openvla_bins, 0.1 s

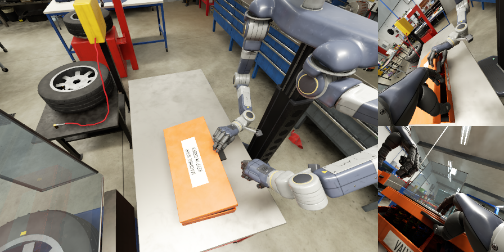R 135 109 786, -56 83 4, -47 -28 -84, 31, tips 15 23 124, 23 69 125, 6 69 125, -10 40 66, -22 39 60. L 241 193 645, -2 59 81, 49 71 -51, 54, tips 14 -12 124, 24 -82 125, 7 -81 125, -10 -40 66, -21 -39 60. Base. Camera 817, -1 -63 -77

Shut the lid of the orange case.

130 132 132 129 126 129 78 128 128 128 128 128 128 128 128 128 128 128 128 128 128 128 128 128 128 128 128 128 145 128 128 128 128 128 128 128 128 128 128 128 128 128 128 128 128 128 128
